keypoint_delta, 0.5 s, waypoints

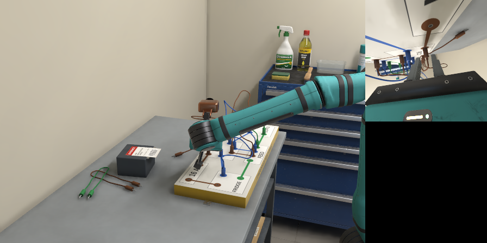R 86 621 1362, 12 56 82, -99 -1 15, 26. Base. Camera 703, 0 35 94, 100 1 0

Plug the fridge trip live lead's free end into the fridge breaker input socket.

R471328542530573388545572427 B500500500
